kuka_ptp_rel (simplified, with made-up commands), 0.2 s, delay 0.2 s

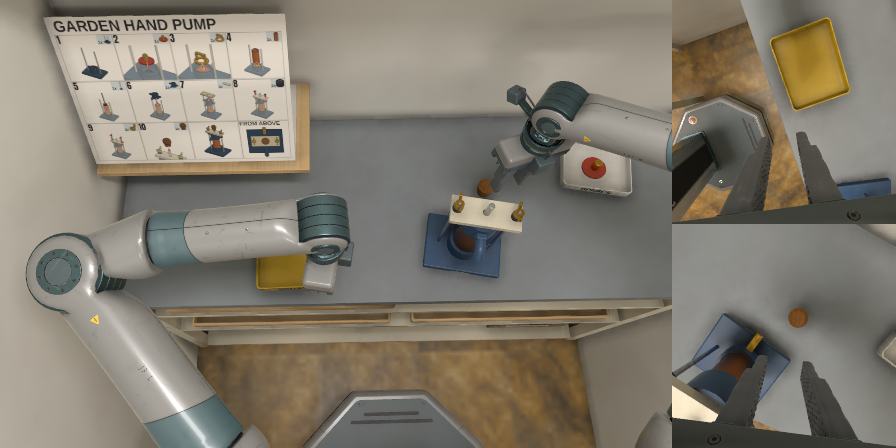R joints 119 30 -125 94 -65 70 35, 643 -193 977, 0 0 -100, 30 -95 0, 41. L joints 103 44 -88 130 104 -93 -14, 451 179 1009, 0 0 -100, 98 -18 0, 31. Torso joints 654. Base. Camera 208 165 1916, 35 -1 -94, -2 -100 0

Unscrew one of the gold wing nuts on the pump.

R: PTP_REL {A1 4.67, A2 0.58, A3 -0.99, A4 3.54, A5 2.86, A6 0.39, A7 8.51}
R: GRIP(34.3)
L: PTP_REL {A1 0.07, A2 -0.02, A3 0.04, A4 -0.05, A5 0.10, A6 -0.05, A7 -0.02}
SET_torso({t1 -0.8})
